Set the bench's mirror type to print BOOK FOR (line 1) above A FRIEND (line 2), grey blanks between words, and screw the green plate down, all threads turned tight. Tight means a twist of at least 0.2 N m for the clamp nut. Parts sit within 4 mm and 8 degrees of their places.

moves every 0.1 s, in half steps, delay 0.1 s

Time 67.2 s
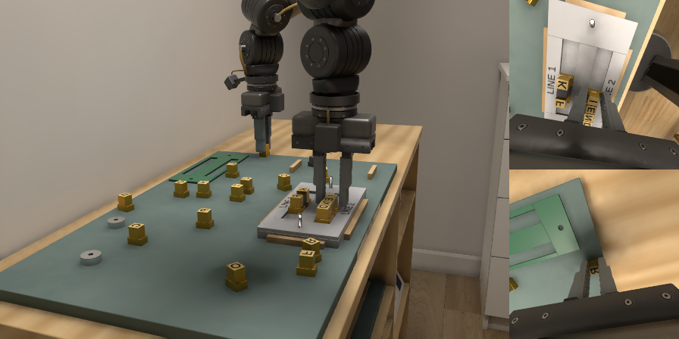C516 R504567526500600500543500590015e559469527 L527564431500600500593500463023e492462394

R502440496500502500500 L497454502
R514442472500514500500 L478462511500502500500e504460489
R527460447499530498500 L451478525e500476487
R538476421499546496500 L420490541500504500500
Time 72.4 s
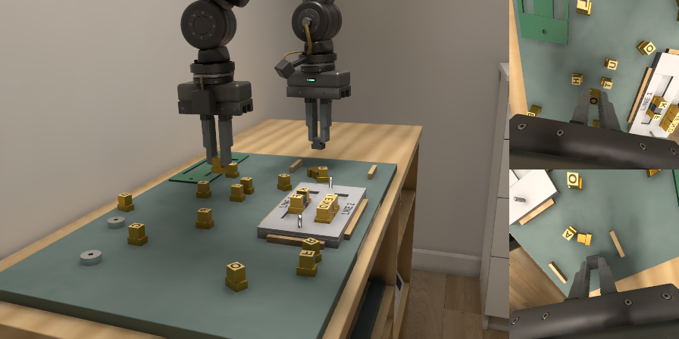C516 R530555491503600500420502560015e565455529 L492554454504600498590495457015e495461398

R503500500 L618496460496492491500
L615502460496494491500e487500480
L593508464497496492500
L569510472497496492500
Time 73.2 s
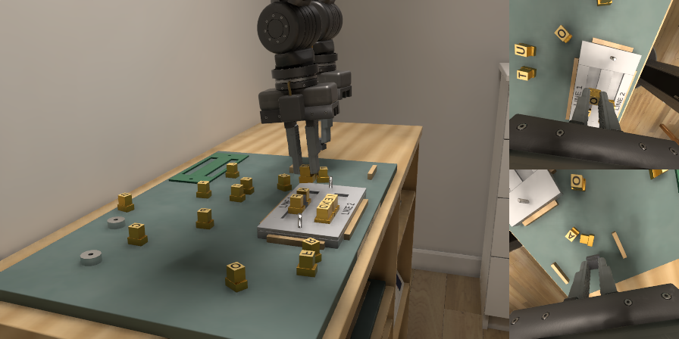C516 R530555491503600499420502560015e566455530 L520556444512599496592488463015e491464394

hold
hold
L500512500
L500524500
L500528500
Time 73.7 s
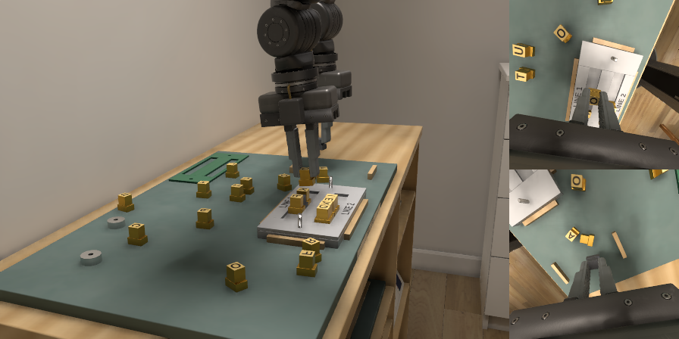C516 R530555491502600499420502560015e566455530 L520558444512599495592488463015e491465394

L499524498
L499516496
L499510496
L499506498
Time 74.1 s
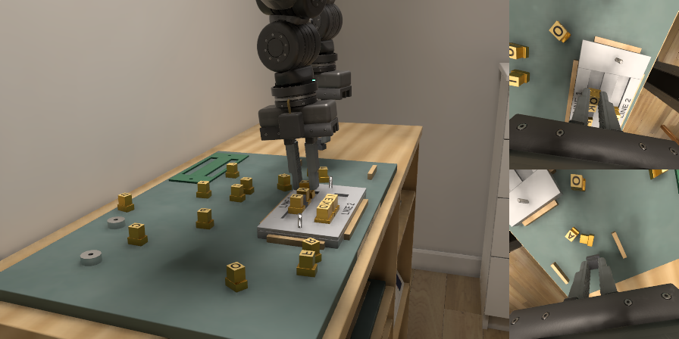C516 R530555491502600499420502560015e566455530 L520563443512599496592488463015e491469394

L496504501501500502500
L497504500503500508500
L500504497504500512500
L502502499505500514500
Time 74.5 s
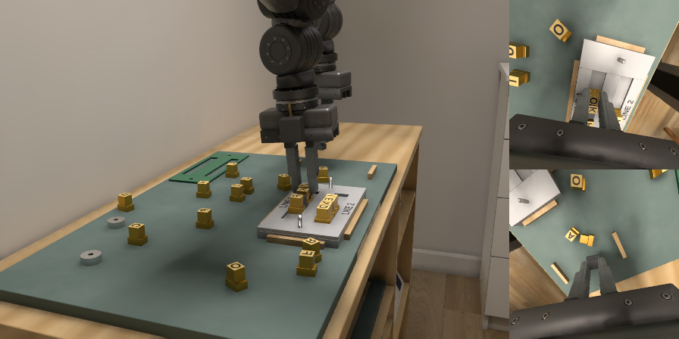C516 R530555491502600499420502560015e566455530 L519564443508600497592492463015e491469394

L503502498505500514500
hold
L502502499500500503510
L502502499500500500508
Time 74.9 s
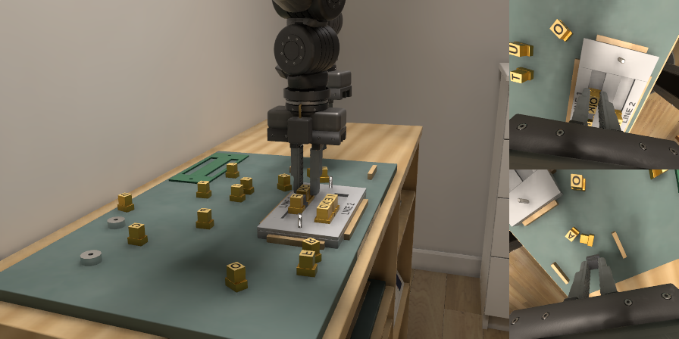C516 R530555491502600499420502560015e566455530 L519564443500600500593500462015e492468396

hold
hold
L500496500
L500474500
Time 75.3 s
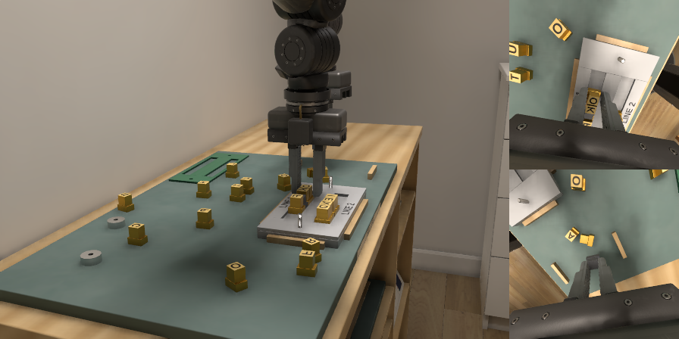C516 R530555491503600499420502560015e566455530 L520564443500600500593500462023e492468396

L499454496
L499460476500506500500e493462478
L497478450500514500500
L493488425500522500500
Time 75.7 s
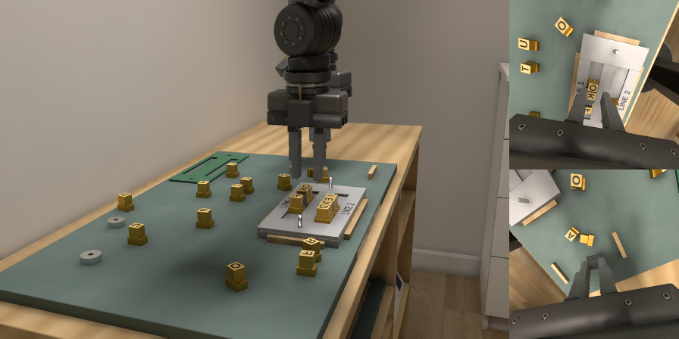C516 R530555492502600499420502560015e566455530 L519557438500600500591500458023e490462390

L491494406500528500500
L489500397500532500500
L491504396499532498500
L492508398497530500500e477498420
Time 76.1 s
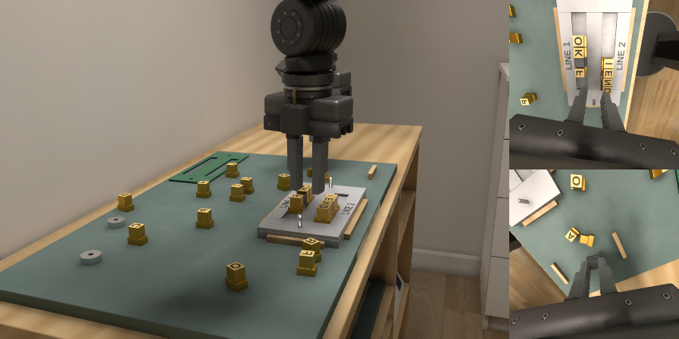C516 R530555491503600499420502560015e566455530 L517556419500600501580501441023e484460378

L493514402498530501500e479502420
L494516416500524500500e486512433
L495516438499518498500
L497510467
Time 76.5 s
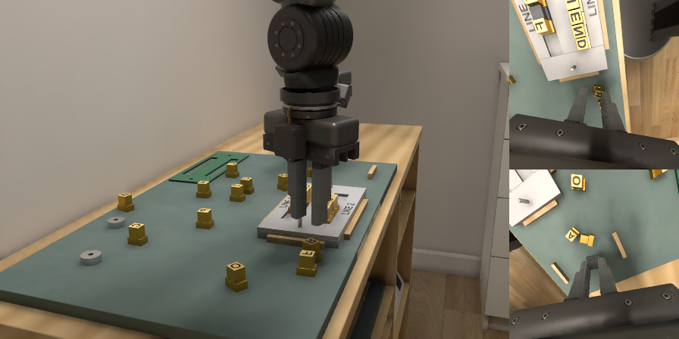C516 R530555491502600499420502560015e566455530 L515559399500600501567501426023e480462360

L499504488498504501500
L500500500
hold
hold
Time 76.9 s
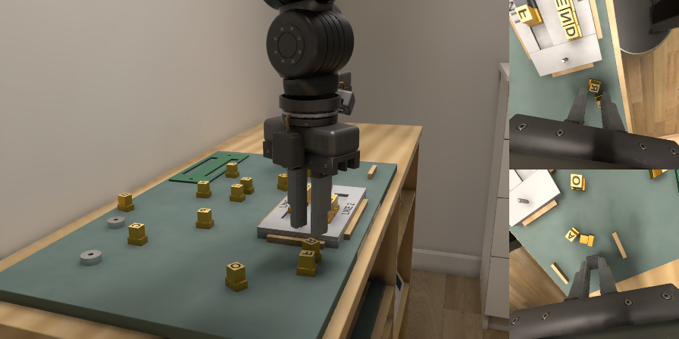C516 R530555492502600499420502560015e565455530 L515560397500600500564500424023e479463357

hold
R499500498
R499500498
hold
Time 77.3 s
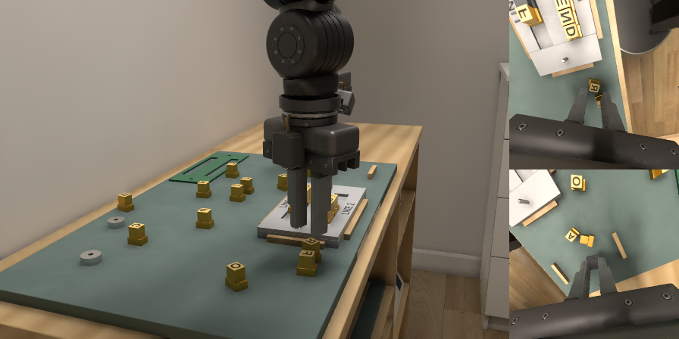C516 R530555491503600499420502560015e565455529 L515560397500600500565500424023e479463357

hold
hold
L500516500
L501532502
L501534502
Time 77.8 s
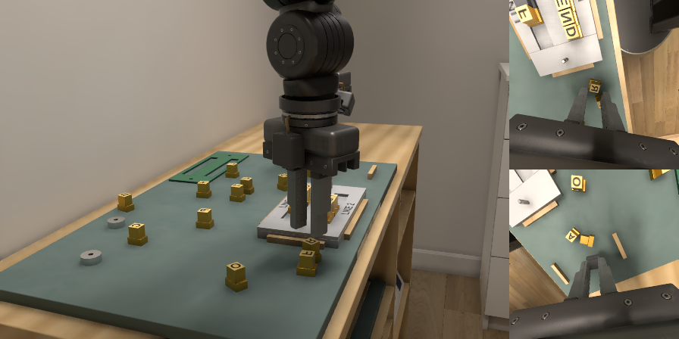C516 R530555491502600499420502560015e565455529 L515561397500600500565500424023e479464357

L500524500
L500514500
L502508499500500500477
hold
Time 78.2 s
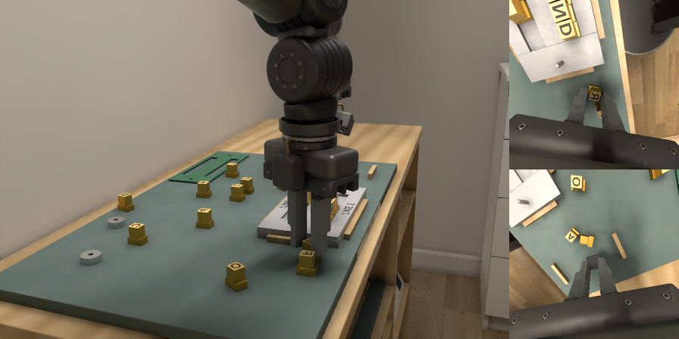C516 R530555491503600499420502560015e565455529 L515567397500600500565500424023e478470358

hold
hold
L500494500
L500466500
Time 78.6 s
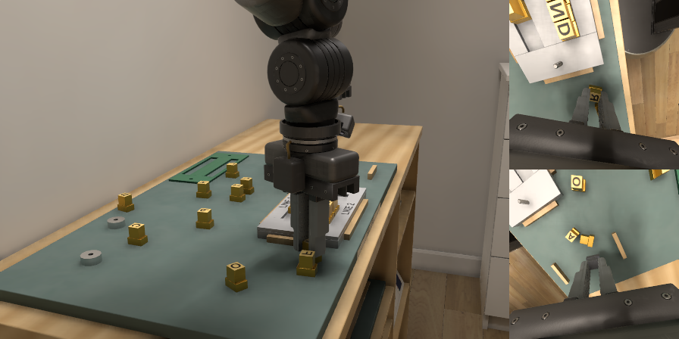C516 R530555491503600499420502560015e565455529 L515567397500600500565500424015e478470358

L501440502500504500500
L504444512499522498500
L508462524499546496500e511464517
L512482539499572496500e508480534
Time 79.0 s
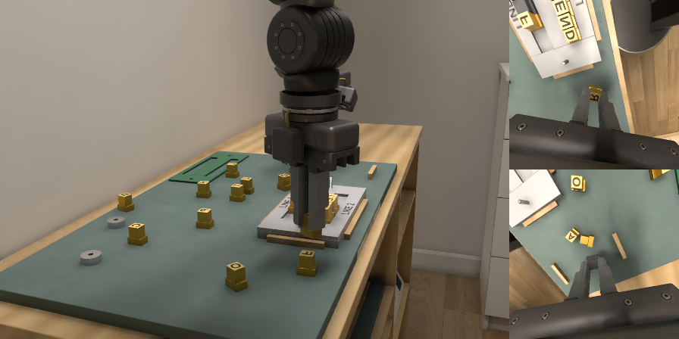C516 R530555491503600499420502560015e565455529 L516558398500600500559500419015e479462358

L515494546499590496500e510496546
L518496549502596496500e511498547
L519494551504596495500
L519492551504598495500
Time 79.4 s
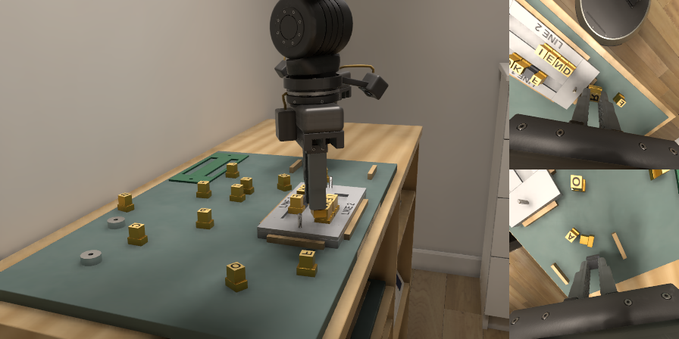C516 R530555491503600499420502560015e565455529 L519555409504600498491499400015e482459369

L518494549504598495500
L518496549505598494500e517492545
L518498549505598494500
L518498549505596494500
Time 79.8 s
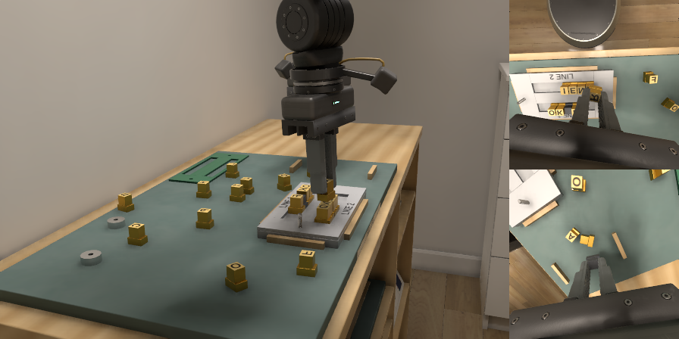C516 R530555491503600499420502560015e565455529 L523554420507600497426503433015e486458379

L518500549507598492500
L518502549508598494500
L516504548510594493500
L513506540508580494500e521494537
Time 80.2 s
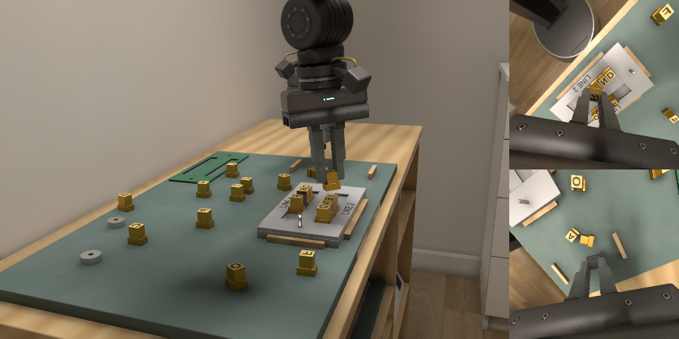C516 R530555491503600499420502560015e565455529 L527554429509599496401509491015e489458387

L510506530506560495500
L508506517503532498500
L502508503
hold
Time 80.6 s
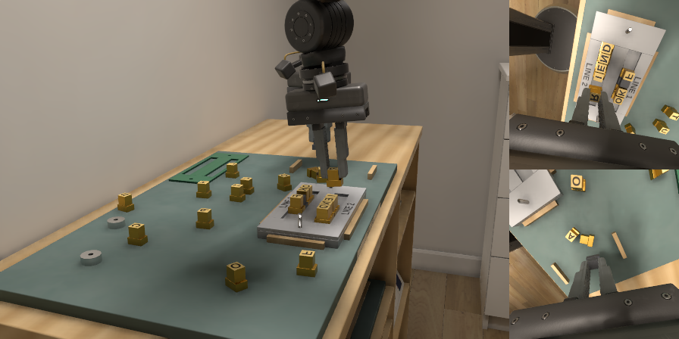C516 R530555491502600499420502560015e565455529 L529556436511599495408512536015e492458393

hold
R500498500 L500500500
hold
hold
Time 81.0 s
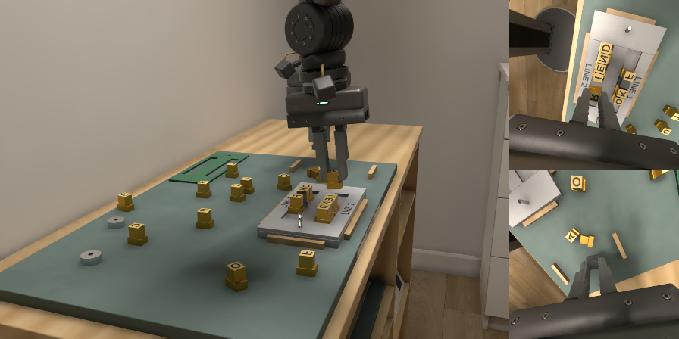C516 R530555491502600499420502560015e565455529 L529557436511599495408512536015e492458393

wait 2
R503500500
L500498500500502500500
hold
R500500500
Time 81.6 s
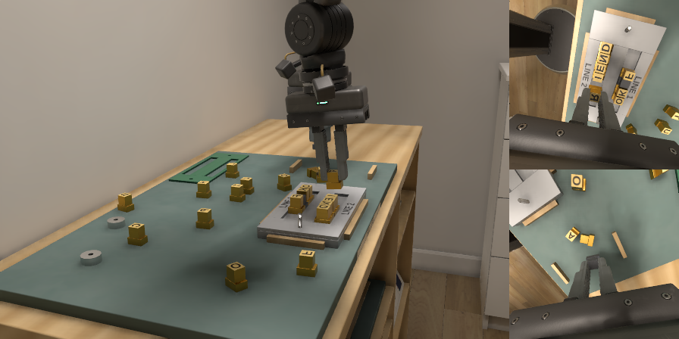C516 R530555491502600499420502560015e566455530 L529556436511599495408512537015e492458393

hold
L502506499
L502520499
L500526497
L500524497
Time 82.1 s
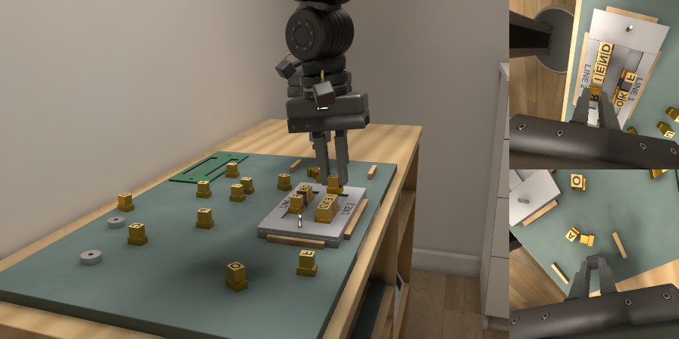C516 R530555491502600499420502560015e566455530 L529559436511599495408512537015e492460394

L499520498
L499514498
L499508498
L497504500
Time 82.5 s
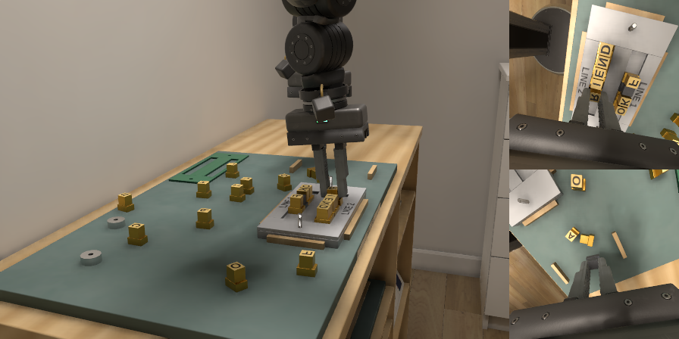C516 R530555491502600499420502560015e566455530 L529563435511599495408512537015e492464394

L497504500502498503500
L499504498504500509500
L500504497505500514500
L502502499505500514500
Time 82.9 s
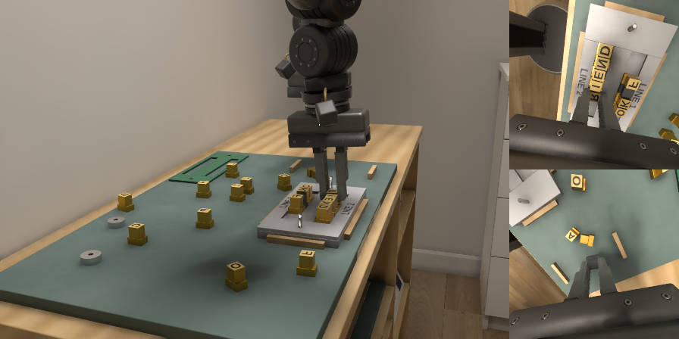C516 R530555491502600499420502560015e566455530 L529564435505600498407505537015e492464395

L502502499504500509500
L500502497502500506500
L500502497500500503510
L500502497500500500508
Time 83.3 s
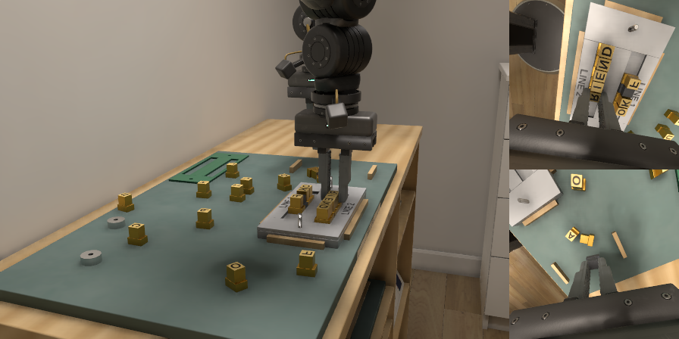C516 R530555491502600499420502560015e566455530 L529564435500600500407500537015e493463397

hold
hold
hold
hold
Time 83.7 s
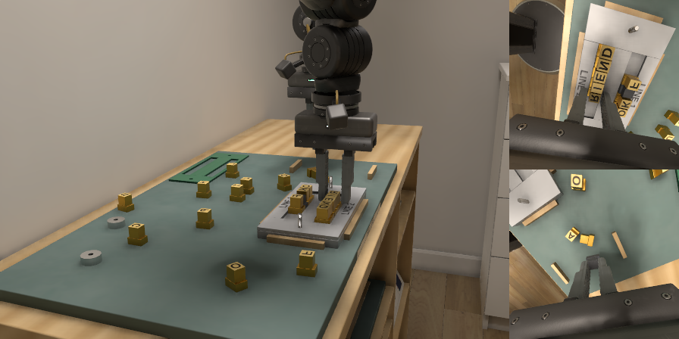C516 R530555491503600499420502560015e566455530 L529565435500600500407500537023e493463396

L501484502
L501460502
L496454485
L489470463500498500500
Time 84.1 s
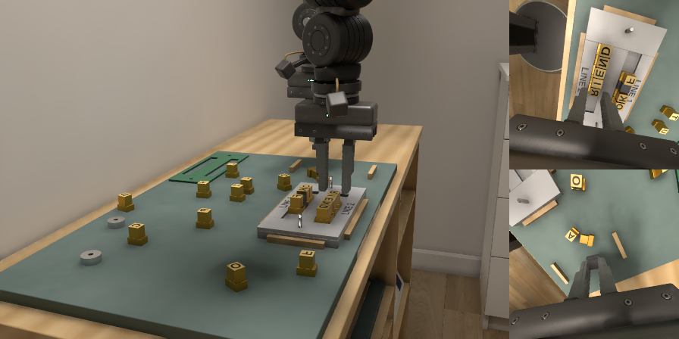C516 R530555491502600499420502560015e565455530 L529558434500600500407500537023e493458394

L481486436
L470492412500496500500e469484426
L465496398
L467500394499496498500
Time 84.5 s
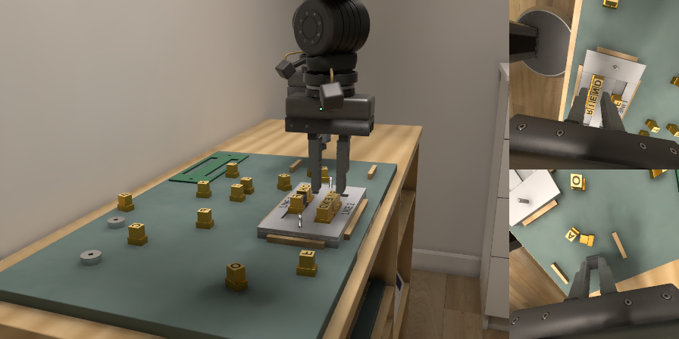C516 R530555491503600499420502560015e566455530 L523556416500600501406500535023e486455379

L467506394499494498500
L468512396
L471516406498496501500e481512406
L477518427e489512426
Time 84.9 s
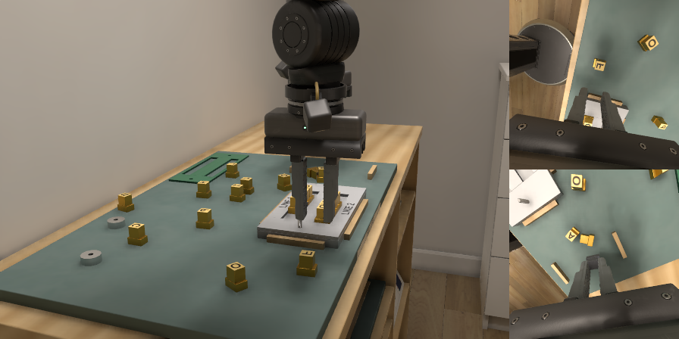C516 R530555491503600499420502560015e566455530 L516558394500600501405500531023e480458356

L484514452
L494506479
hold
hold
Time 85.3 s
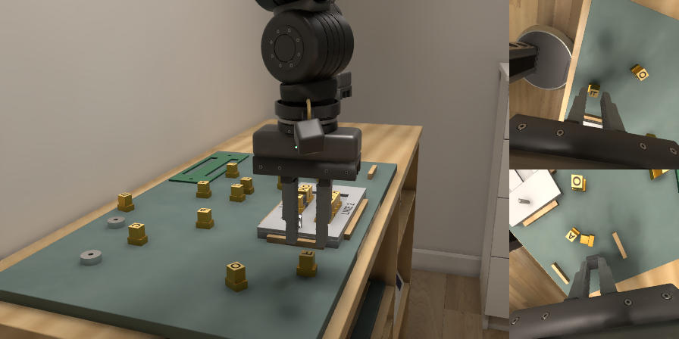C516 R530555491503600499420502560015e566455530 L514560388500600500405500531023e479459349

hold
L500516503500498500500
L500532503
L500532503
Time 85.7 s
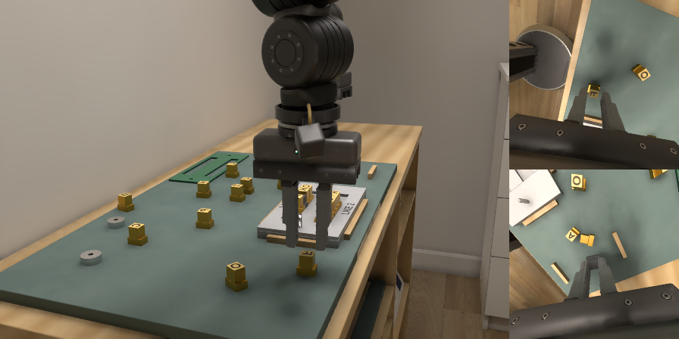C516 R530555491502600499420502560015e566455530 L514564388500600500405500530023e479463350

L500522500
L500514500
L502508499500500500477
hold
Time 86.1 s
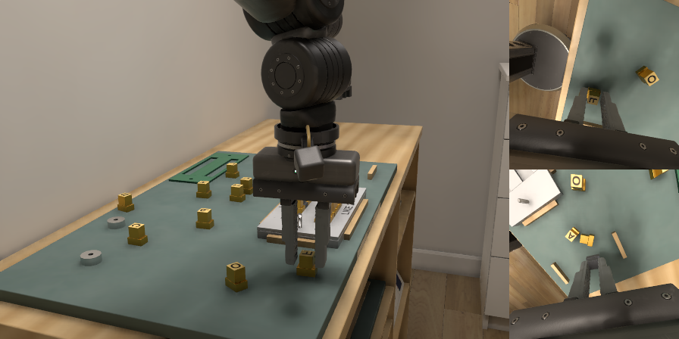C516 R530555491502600499420502560015e566455530 L513567388500600500405500530023e478466350

hold
hold
L500494500
L500468500
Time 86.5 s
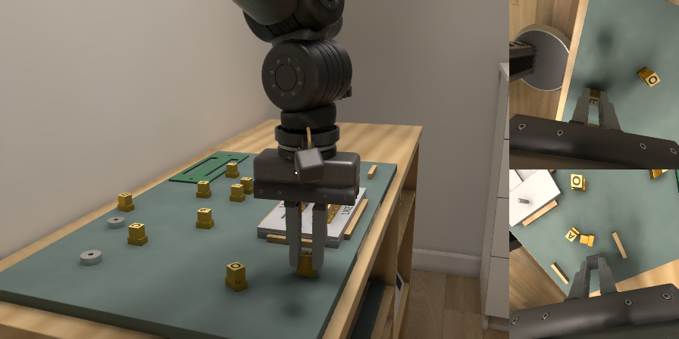C516 R530555491503600499420502560015e566455530 L514567388500600500405500530015e478466350

L501440502500496500500
L505444514499476498500e512440509
L509462528499454498500
L514482545498428497500
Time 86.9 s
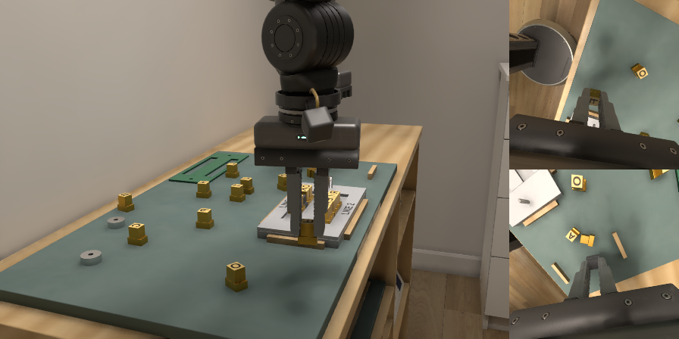C516 R530555491502600499420502560015e565455530 L515556391500600500401500513015e480455352

L517494555498410497500
L518498557498404497500e512492561
L520496555498402497500
L521494557496400498500
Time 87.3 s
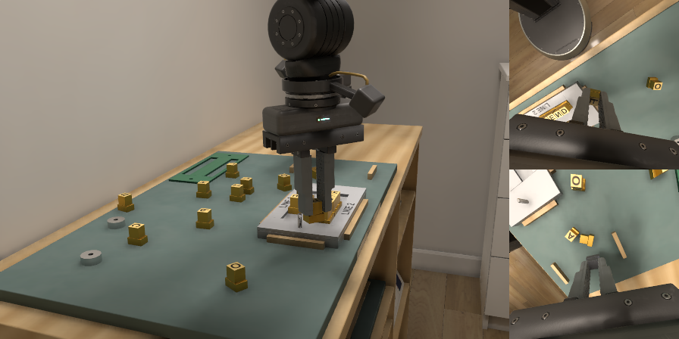C516 R530555491503600499420503560015e565455530 L518555402503600499412502453015e482454362

L519494558495400496500
L519494558493400498500
L519496558493400498500e517498552
L519496558493400500500
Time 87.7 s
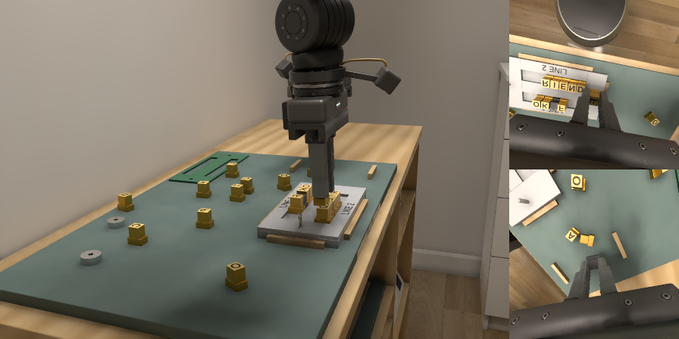C516 R530555491503600499420502560015e566455530 L523554416507600497478499403015e486453376

L518498557493400500500
L519500558492400499500
L519502558492400499500
L518502557490400500500e517518545
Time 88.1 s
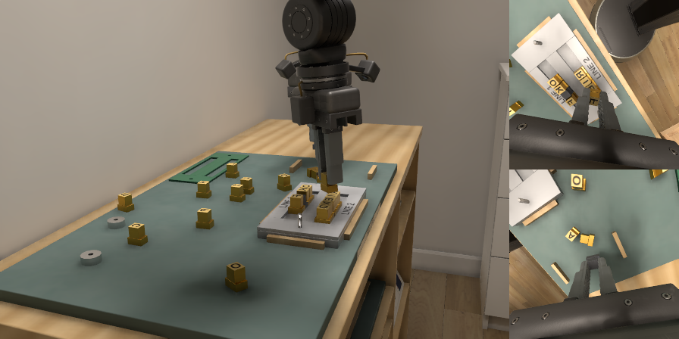C516 R530555491502600499420502560015e566455530 L527554427509600497542493410015e488456384

L517504555490404500500e518518544
L515504546491420502500e515518536
L513506533493440500500e513516527
L508508517497468500500
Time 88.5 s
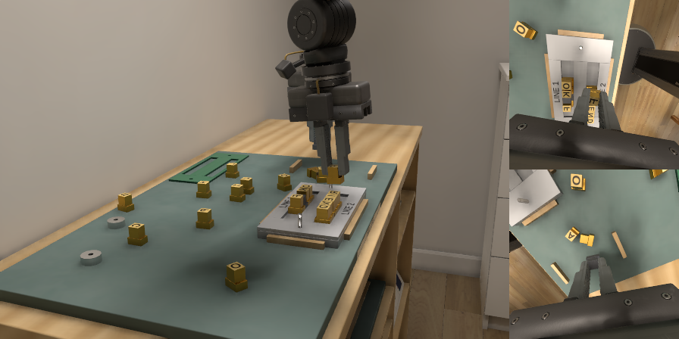C516 R530555491502600499420502560015e565455530 L530555438511599495588488454015e492460394

L502508506500488500500
hold
hold
R500500500
hold
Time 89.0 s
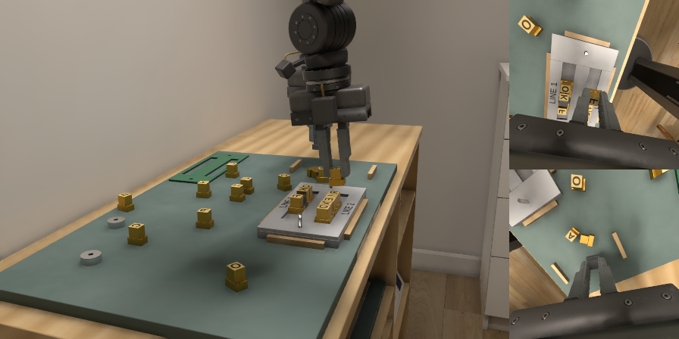C516 R530555491502600499420502560015e566455530 L531556440511599496592488463015e493462396

L499502498
L499512498
L500524500
L502526499498502501500
L500522497
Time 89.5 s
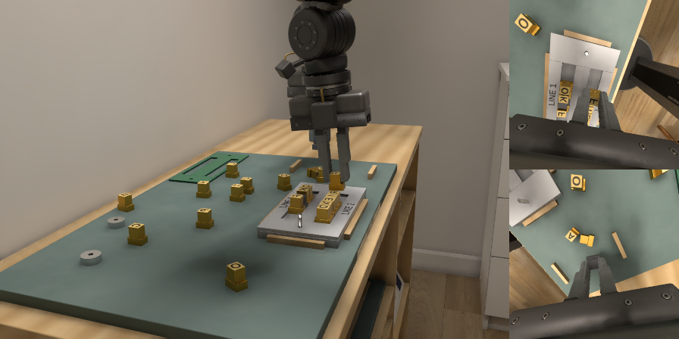C516 R530555491502600499420502560015e566455530 L531559440511599496592488463015e493464396

L500516497500500500500
L499512498
L496506498
L496502501
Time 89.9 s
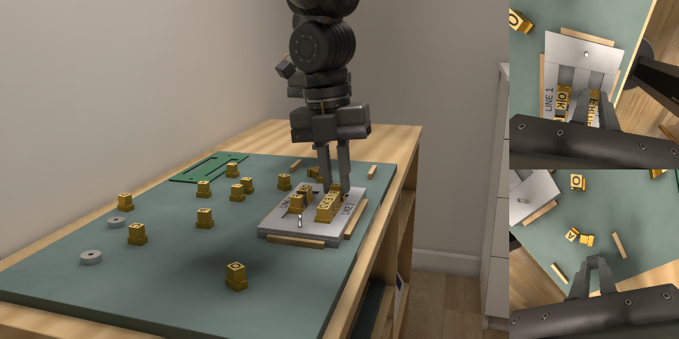C516 R530555491502600499420502560015e566455530 L531563439511599495592488463015e493467397

L497504500502500506500
L500504500505500514500
L500504497507500515500
L500502497505500514500
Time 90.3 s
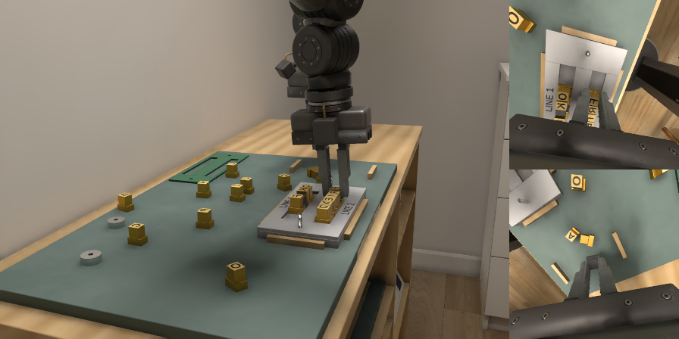C516 R530555491502600499420502560015e566455530 L530564439505600498593495463015e494467398

hold
L502502499500500503510
L502502499500500500508
L502502499500500500500
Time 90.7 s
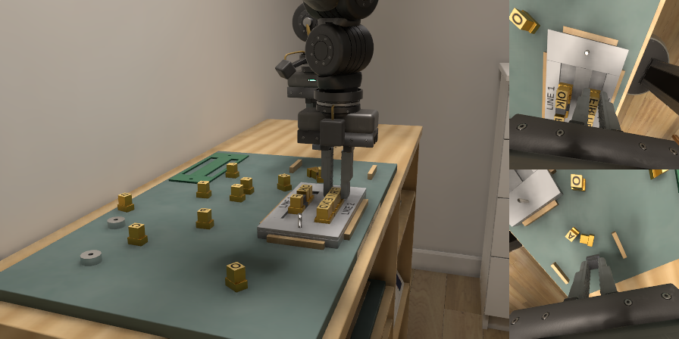C516 R530555491502600499420502560015e566455530 L530564439500600499593500463015e494466399

hold
L500494500
L500472500
L500454497500504500500
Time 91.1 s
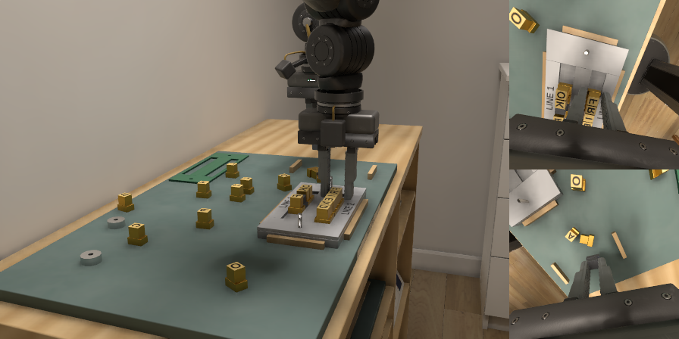C516 R530555491503600499420502560015e566455530 L531563439500600499593500463025e494465399

L493464488500522500500e499458486
L483482475500546500500e492470476
L474492462500570500500
L468494451500588500500
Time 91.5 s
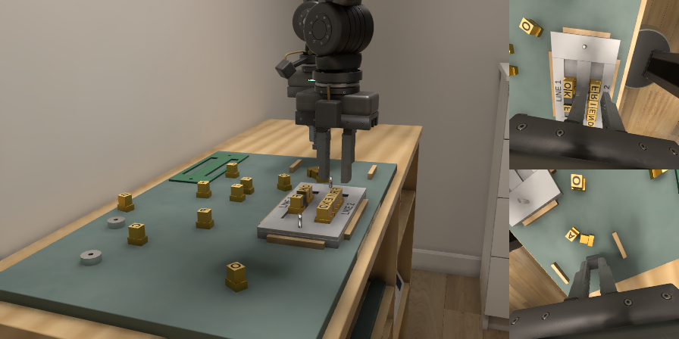C516 R530555491502600499420502560015e565455530 L529557436500600500585500447023e494459396

L466494448500594500500
R501498494500498500500 L467496447500594500500
R503494475500494500500 L467498447500596500500e482482446
R502488450499492498500 L466498448498596501500
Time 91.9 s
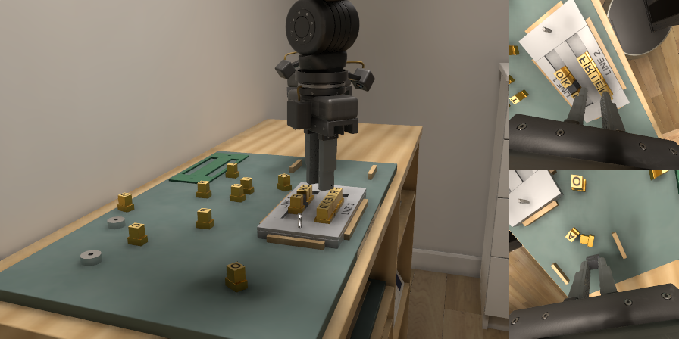C516 R530555491503600499420502560015e565455529 L522556425500600500532500405023e488456384

R503486422496488495500e462486454 L466498448498598501500
R505488401496484495500 L466500448500596500500
R506494392498484494500 L464502447500596500500
R505500391495484494500 L466502445500598500500
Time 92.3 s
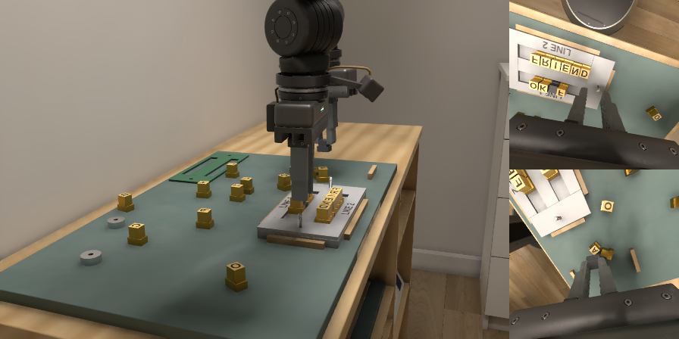C516 R531553472505600498414506551015e555452516 L513556413500600500452500412023e483453368

R504506394495482494500 L467502447500596500500e491498442
R507510397496482495500 L467502450498596501500e491492439
R506512415496486498500 L467504450498596501500e492500440
R504512436496490498500 L467506450500596500500e493502435
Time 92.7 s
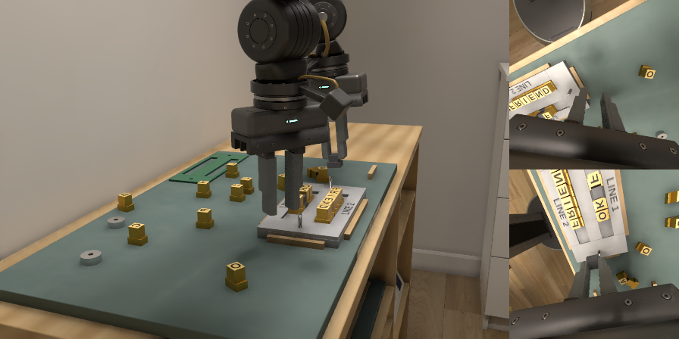C516 R532554452510599497409510541015e546454504 L506557403500600500409500458023e482453358

R502512466 L467506450500596500500
R500510490 L467506450500596500500
L467508450498596501500e495526428
L467510450498594501500
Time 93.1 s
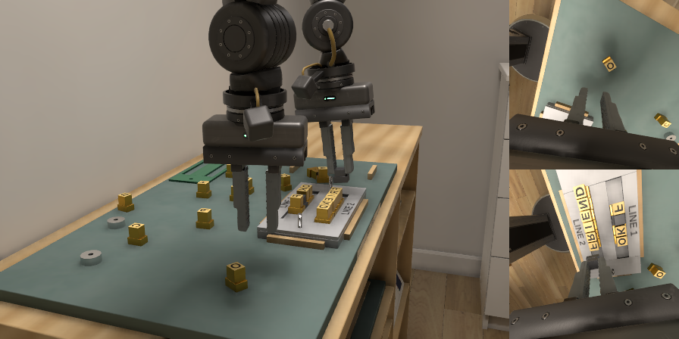C516 R532556443511599495408512537015e543457497 L498558390500600501407500537023e480456340

L473510458500580500500
L480508467500560500500
L489504483498532501500
hold
